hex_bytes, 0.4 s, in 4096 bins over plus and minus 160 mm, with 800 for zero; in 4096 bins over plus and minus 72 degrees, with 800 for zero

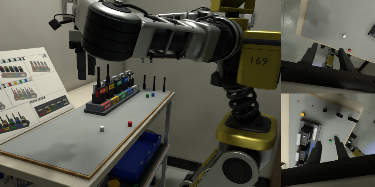R 42 187 1273, 0 100 0, 99 0 16, 34. L -148 141 668, 0 100 0, 20 0 98, 54. Base. Camera 1180, 1 28 96, 100 -4 0

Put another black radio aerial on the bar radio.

9EE8399857FC8062BBB1580080080080080080081E800800800
